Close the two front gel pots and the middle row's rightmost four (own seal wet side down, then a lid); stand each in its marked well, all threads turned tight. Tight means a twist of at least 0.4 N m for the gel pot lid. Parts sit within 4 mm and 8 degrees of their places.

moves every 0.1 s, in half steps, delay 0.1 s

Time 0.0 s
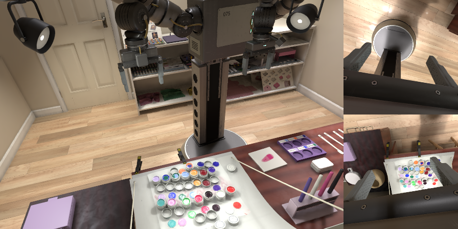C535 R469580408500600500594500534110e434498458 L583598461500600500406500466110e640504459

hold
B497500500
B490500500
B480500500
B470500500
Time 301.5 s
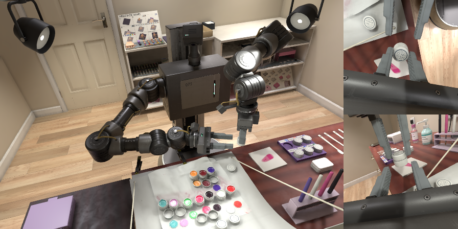C535 R548640397598500481481502402041e415641404 L554636396500600500519499598030e590560449

R545502492 L500500500500386500500e499498501
R532500494 L499500501500386500500e500500500
R517500496 L499500501499386499500e501502499
R507500498500500500460 L500500500500392500500e503504497
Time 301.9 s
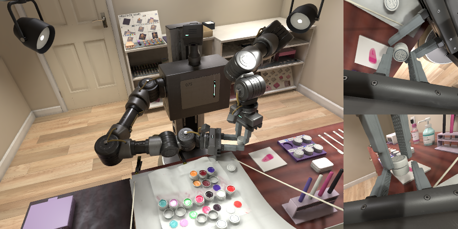C535 R557641396598500480480502402041e425643399 L554636396500600500435500576030e590560449

R500500500500500500460 L500500500500430500500
R500500500500500500460
hold
hold
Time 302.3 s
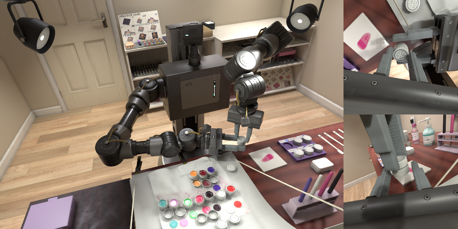C535 R557641395598500480480502402041e426643399 L554636396500600500415500552030e590561449

hold
R499498501500500500464
hold
hold
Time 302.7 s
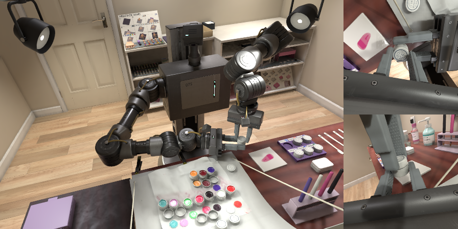C535 R557641395598500480480502402030e426643399 L554636396500600500415500553030e590561449

hold
L500500500500542500500
L500500500500586500500
L500500500500608500500
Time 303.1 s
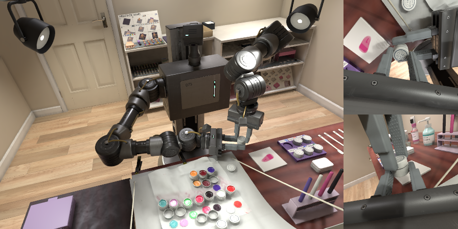C535 R557641395598500480480502402030e425642399 L554636396500600501426500567030e590561449

L500500500500610500500e487476520
L500502500500610500500
L501500501500610500500
L500500500500610500500
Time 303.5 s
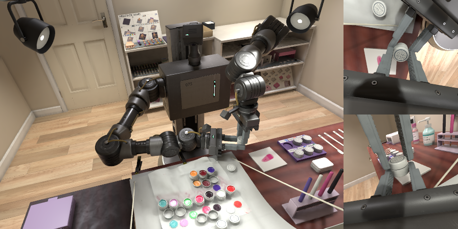C535 R557641396598500480480502402030e425642399 L554636396500600501494499600030e588556453

R500500500 L500500500500610500500
L500500500500612500500
L500500500500610500500
L500500500501610501500e496498504
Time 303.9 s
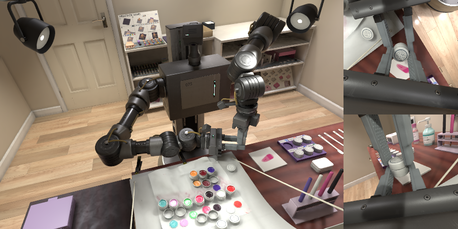C535 R557641396598500480480502402030e425643399 L554637396501600500566499575030e585553456

L500500500501612501500e504502498
L500500500500610500500e506502497
L501500501500612500500
L500500503501612501500e499500501
